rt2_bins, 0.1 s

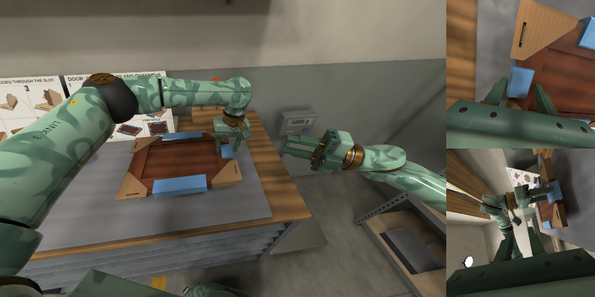R 479 -97 217, 9 100 0, -1 0 -100, 30. L 543 84 103, -4 12 -99, -34 93 13, 56. Base. Head 12 45. Camera 159 17 493, 69 15 -71, 21 -98 0

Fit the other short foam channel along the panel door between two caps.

0 128 128 128 128 128 128 185 128 127 133 128 128 128 125 128 128 128 128 128
